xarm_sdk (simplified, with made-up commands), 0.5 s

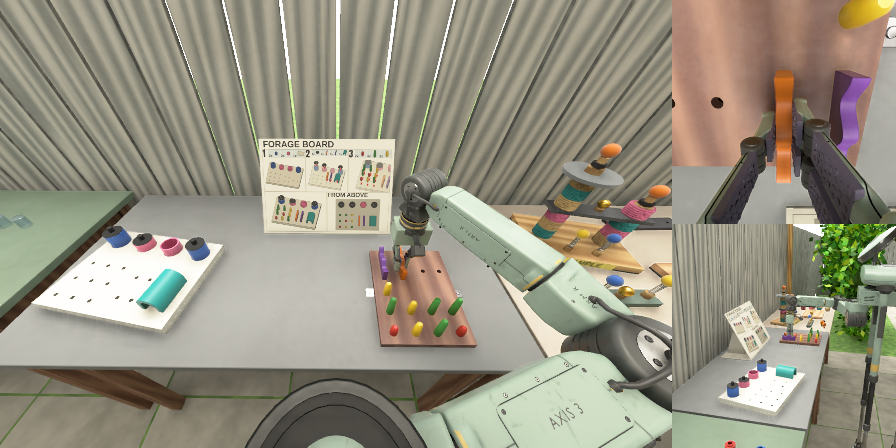R 646 -182 38, 0 0 -100, 1 100 0, 12. Base. Head 0 42. Camera 239 0 553, 74 0 -67, 0 -100 0
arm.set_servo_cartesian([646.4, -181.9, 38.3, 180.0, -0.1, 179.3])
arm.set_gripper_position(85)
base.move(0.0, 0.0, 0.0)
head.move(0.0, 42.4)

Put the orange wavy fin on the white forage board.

arm.set_servo_cartesian([643.6, -156.2, 94.7, 180.0, 0.0, 179.3])
arm.set_gripper_position(1)
base.move(0.1, 0.1, 0.0)
head.move(0.1, 42.4)
